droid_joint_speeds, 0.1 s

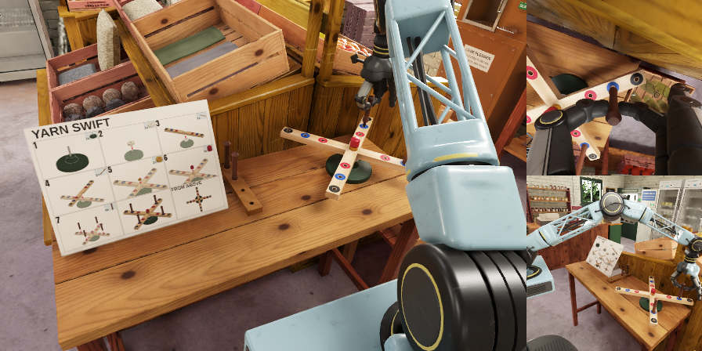R joints 19 58 -23 60 21 65 29, 818 -440 157, 0 -2 -100, 35 -94 2, 10, tips 0 -19 157, 30 102 174, 0 14 159, -30 95 176. Torso joints 516. Base. Camera -56 326 705, 72 -33 -62, -37 -93 6

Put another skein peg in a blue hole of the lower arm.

[0.00, 0.03, 0.00, -0.02, 0.00, -0.01, 0.01, 1.00, 0.000, 0.000, 0.000, 0.000, 0.000, 0.000, 0.000, 0.000, 0.000, 0.000, 0.000, 0.000, 0.000, 0.000, 0.000, 0.00]
